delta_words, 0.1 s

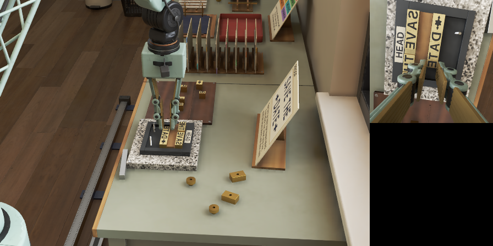R -73 864 1457, 0 100 1, -100 0 9, 20. Base. Camera 923, -1 51 86, 100 2 0

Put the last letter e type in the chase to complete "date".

R near 1 tipnear 1 open 10 B500500500
